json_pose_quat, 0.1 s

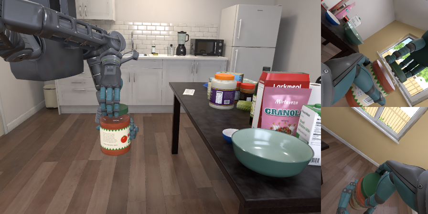R 460 -295 201, 1 0 -100, 34 -94 0, 78, tips 16 1 124, 21 94 125, 4 94 125, -13 89 122. L 458 -293 131, 17 -98 6, -99 -17 1, 93, tips 14 9 124, 19 -99 125, 3 -99 126, -14 -99 122. Base. Camera 768 -914 423, -24 92 -30, 97 26 2
{"right": {"position": [0.460, -0.295, 0.201], "rotation": [0.001, 0.985, 0.174, 0.004], "gripper": 0.078, "thumb": [0.016, 0.001, 0.124], "index": [0.021, 0.094, 0.125], "middle": [0.004, 0.094, 0.125], "ring": [-0.013, 0.089, 0.122]}, "left": {"position": [0.458, -0.293, 0.131], "rotation": [0.471, 0.525, -0.439, 0.556], "gripper": 0.093, "thumb": [0.014, 0.009, 0.124], "index": [0.019, -0.099, 0.125], "middle": [0.003, -0.099, 0.126], "ring": [-0.014, -0.099, 0.122]}, "base": [0.000, 0.000, 0.000]}

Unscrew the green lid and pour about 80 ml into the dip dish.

{"right": {"position": [0.461, -0.295, 0.202], "rotation": [0.001, 0.979, 0.204, 0.004], "gripper": 0.063, "thumb": [0.018, 0.050, 0.115], "index": [0.020, 0.065, 0.123], "middle": [0.004, 0.079, 0.124], "ring": [-0.012, 0.082, 0.122]}, "left": {"position": [0.459, -0.293, 0.133], "rotation": [0.474, 0.523, -0.441, 0.554], "gripper": 0.078, "thumb": [0.018, -0.039, 0.125], "index": [0.019, -0.079, 0.128], "middle": [0.004, -0.079, 0.125], "ring": [-0.012, -0.089, 0.123]}}
